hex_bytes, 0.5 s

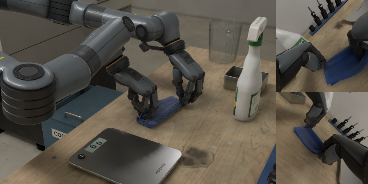R 9 515 886, 1 100 -1, 91 -1 -42, 2, tips 18 42 121, 25 61 125, 6 59 124, -14 42 56. L 131 506 949, -3 100 1, -75 -3 66, 0, tips 16 -38 124, 24 -54 126, 6 -55 125, -13 -48 121. Camera 536, 0 45 89, 100 1 0

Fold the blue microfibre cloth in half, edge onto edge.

7FC8506A6800800800FFF7F3796837800833816800826814800800800800800800800800800FFF800800800800800800800800800800800800
